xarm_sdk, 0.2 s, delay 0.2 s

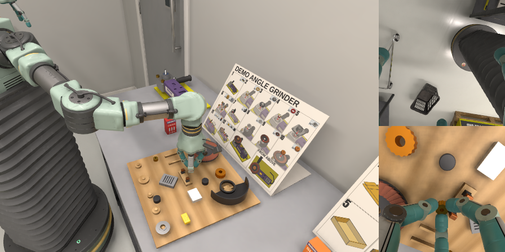R 32 -779 52, 0 0 -100, -71 71 0, 13, tips 0 -15 146, 12 7 147, -12 7 146. L 391 226 338, 0 0 -100, 0 -100 0, 142, tips 0 82 147, 71 -41 147, -71 -41 147. Base. Camera -517 -955 663, 75 25 -61, 32 -95 0
right.set_servo_cartesian([32.1, -779.2, 52.3, 180.0, -0.3, -135.0])
right.set_gripper_position(75)
right.move_thumb(0.0, -14.5, 146.5)
right.move_index(12.4, 7.4, 146.5)
right.move_middle(-12.3, 6.6, 146.3)
left.set_servo_cartesian([391.4, 226.1, 338.2, 180.0, 0.1, 0.0])
left.set_gripper_position(850)
left.move_thumb(0.0, 82.0, 146.6)
left.move_index(71.1, -41.0, 146.5)
left.move_middle(-71.1, -41.0, 146.5)
base.move(0.0, 0.0, 0.0)

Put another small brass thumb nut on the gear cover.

right.set_servo_cartesian([42.5, -774.1, 67.0, 179.9, -0.2, -133.2])
right.set_gripper_position(3)
right.move_thumb(0.0, -6.1, 142.2)
right.move_index(1.1, 0.7, 140.1)
right.move_middle(-2.3, 1.5, 141.3)
left.set_servo_cartesian([391.5, 225.8, 338.1, 180.0, 0.1, 0.0])
base.move(-0.1, -0.1, 0.0)
